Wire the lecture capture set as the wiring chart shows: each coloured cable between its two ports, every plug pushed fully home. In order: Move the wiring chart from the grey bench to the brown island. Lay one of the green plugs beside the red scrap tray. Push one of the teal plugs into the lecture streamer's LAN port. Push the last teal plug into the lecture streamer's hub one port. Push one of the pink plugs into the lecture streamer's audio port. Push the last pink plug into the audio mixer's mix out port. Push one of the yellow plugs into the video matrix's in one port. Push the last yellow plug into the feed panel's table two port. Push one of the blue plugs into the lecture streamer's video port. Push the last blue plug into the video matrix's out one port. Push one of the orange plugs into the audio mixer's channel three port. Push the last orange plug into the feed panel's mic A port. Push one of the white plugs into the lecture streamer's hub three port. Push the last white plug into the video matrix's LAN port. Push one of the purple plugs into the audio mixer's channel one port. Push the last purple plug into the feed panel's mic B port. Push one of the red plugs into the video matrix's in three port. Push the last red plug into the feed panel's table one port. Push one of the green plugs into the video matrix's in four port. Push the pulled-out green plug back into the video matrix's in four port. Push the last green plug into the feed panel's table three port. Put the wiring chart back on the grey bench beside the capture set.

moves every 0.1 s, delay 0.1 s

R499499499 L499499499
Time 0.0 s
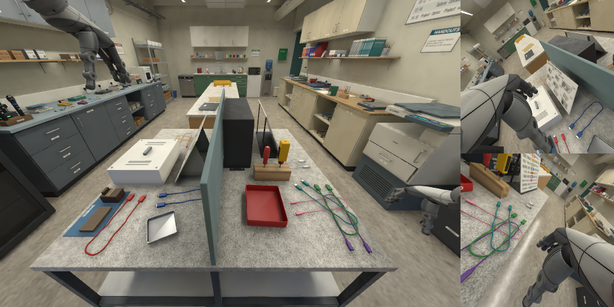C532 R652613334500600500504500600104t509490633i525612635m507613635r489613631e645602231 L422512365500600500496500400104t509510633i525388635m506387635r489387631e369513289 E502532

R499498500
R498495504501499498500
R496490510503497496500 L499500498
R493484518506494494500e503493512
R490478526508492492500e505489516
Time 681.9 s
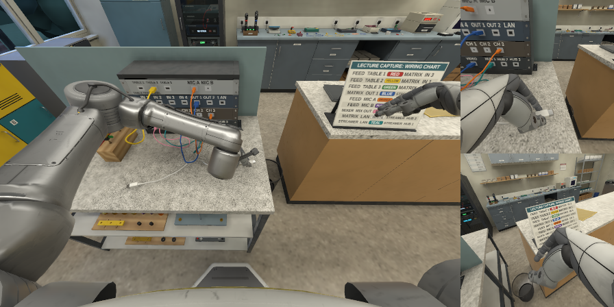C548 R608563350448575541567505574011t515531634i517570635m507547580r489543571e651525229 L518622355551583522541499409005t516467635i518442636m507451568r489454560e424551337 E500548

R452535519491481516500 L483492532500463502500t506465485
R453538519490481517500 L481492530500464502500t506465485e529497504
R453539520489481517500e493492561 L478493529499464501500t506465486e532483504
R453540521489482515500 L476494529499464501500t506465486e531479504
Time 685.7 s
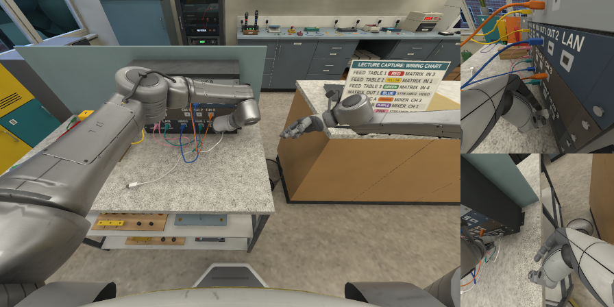C549 R557603368414543471502558581011t515531634i517570635m507547580r489543571e640535290 L492620402501582557600496504005t516467635i517441636m507451568r489454560e450545337 E500548

L499499501t505473491i505526488
L498499503t505470489i506529486
L498500505t506467487i507532483
L498501506t506466486i507533482
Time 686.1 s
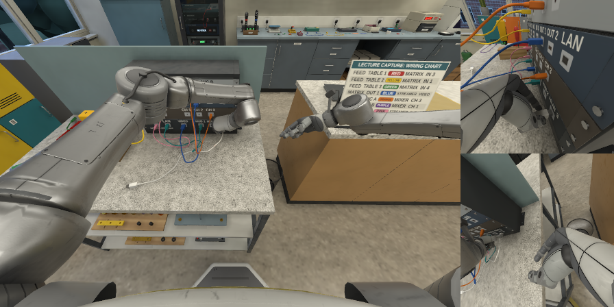C549 R557603368414543471502558581011t515531634i517570635m507547580r489543571e640535290 L492620402501582557600496504004t516467635i517441636m507451568r489454560e450545337 E500548

L498501507t506466486
L499499507t506466486
L499499507
L498501507
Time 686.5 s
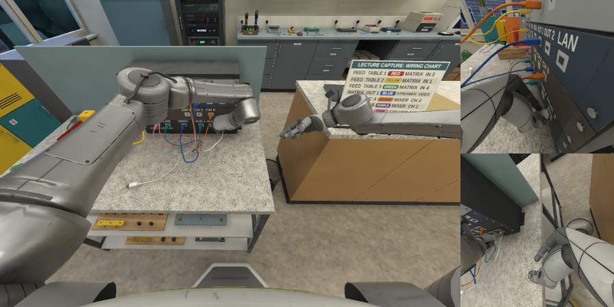C548 R557603369414543471502558581011t515531634i517570635m507547580r489543571e639536291 L493620404501583556600496504004t516467635i518441636m507451568r489454560e451545338 E500548

L498503508
hold
L498500504
L498498504t504465486
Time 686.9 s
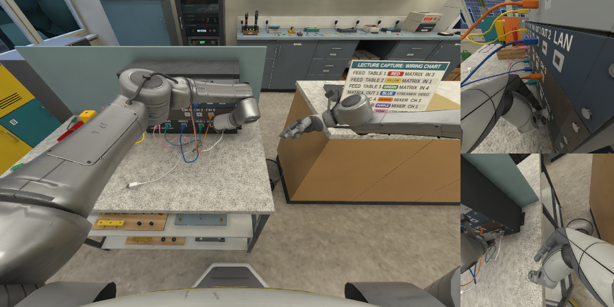C548 R557603369414543471502558581011t515531634i517570635m507547580r489543571e639536291 L493620405501583556600496504004t516467635i518441636m507451568r489454560e451546338 E500548

L498500504t504465486i507532483
L497501504t504465486
L498501504t504465486
Lt504465486
L498500504t504465486
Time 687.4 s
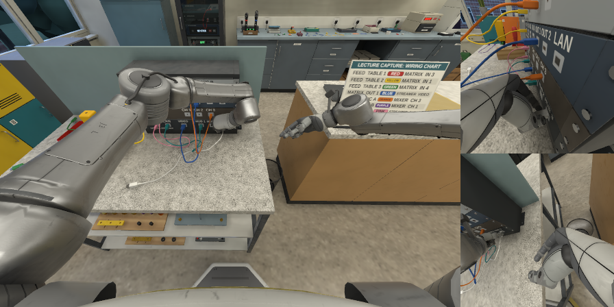C548 R557603369414543471502558581011t515531634i517570635m507547580r489543571e639536291 L492620405501583556600496504004t516467635i517441636m507451568r489454560e451546338 E500548

Lt504465486
Lt504465486
Lt504465486
Lt503473490i505525488
L499500502t501491498i502509497
L499499500t500501500i500499500
L499499500
R498498497t500498500i500502500 L499497498t500501500
R490491485t499496500i499504500 L498483488500500500500i500500499
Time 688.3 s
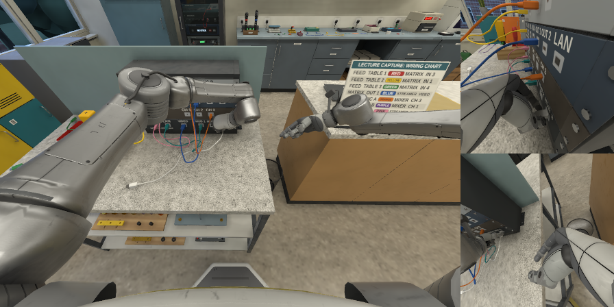C549 R557603369414543471502558581011t515531634i517570635m507547580r489543571e639536290 L493620405501582557600496504007t515469635i517439636m507451568r489454560e451545337 E500548

R479484471501499499500 L496466477500501500500t500502499i500498499
R465485458505497498500 L492451467500503500500t500505499i499492499m500501503r500501503
R456490451508495497500i500501500 L488444462500505500500t499506499i499488500m500501504r500502506
R449496450508494497500e492483507 L484441462501506500500t500503500m500501508r500503507e470450490
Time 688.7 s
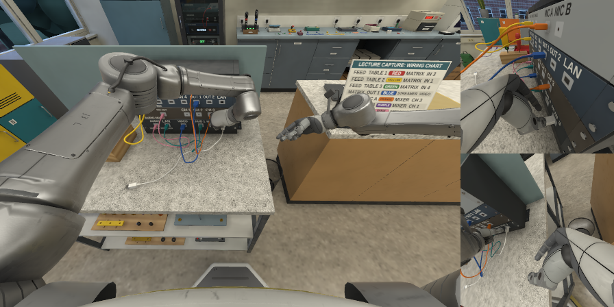C549 R549599358415545471502556583017t515527634i516574635m507547580r489543571e641531286 L491608397502582557600496502010t515471634i517437635m507452569r489454561e444536337 E500548

R446500453508493497500e482477519 L482442463500507501500t500499500m500500505r500502507e471447486
R442502456509493497500 L479442463500506501500t500497500m500499504e472440479
R440503458509494497500 L477442462500506500500m500500502r500500503e471443475
R437504461509494497500 L474442462500506500500m499500502
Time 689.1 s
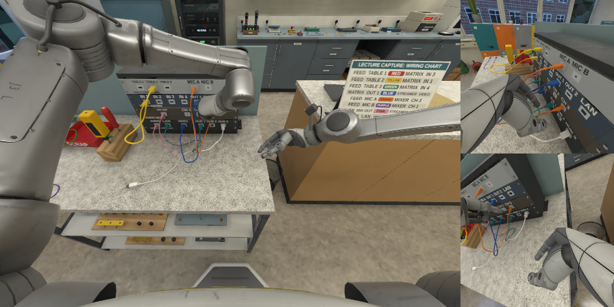C549 R527599340420552470496545589017t515527634i516574635m507547580r489543571e634520293 L485584382508581558600496492017t515473634i517427635m507452576r489457570e431513331 E500548

R435505466509494497500 L472442462499506501500m499500502e464454467
R433507472509495496500 L469444463499506501500m500500502e464453460
R433509477509495496500 L469444463500506501500m500500502e460460457
R432510484510495497500 L468445463500506500500m500500502e455471456
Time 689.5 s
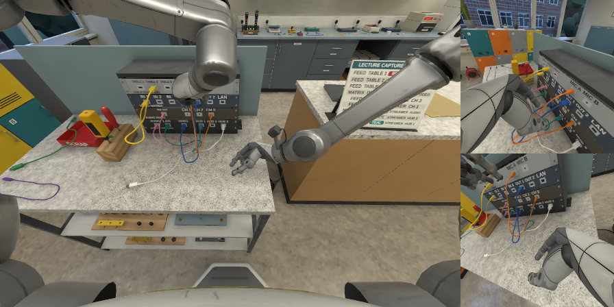C549 R502602326425559471490534594017t515527634i516574636m507547580r489543571e597499315 L474561367513581558598497483015t515471634i517427635m507452578r489457571e416492317 E500548

R430511490510495498500 L467446463500506500500m500500502
R429511497510496498500 L465448464500507500500
R429512502510496498500 L462449464500507501500
R430513509510496498500e430514496 L459450465501506501500
